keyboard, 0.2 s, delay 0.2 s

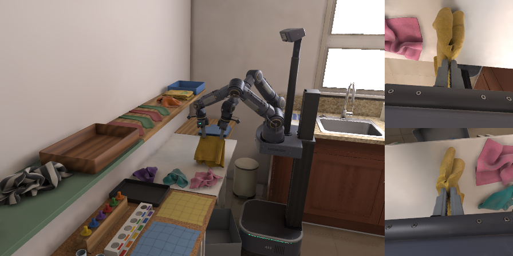R 209 695 1809, -16 99 4, -26 0 -97, 5. L 92 697 1839, 17 98 -5, 26 0 96, 3. Base. Camera 1670, 0 33 94, 100 -1 0

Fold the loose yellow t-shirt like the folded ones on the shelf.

R> d2 f23 w28 x5 L> d2 f23 w28 x3
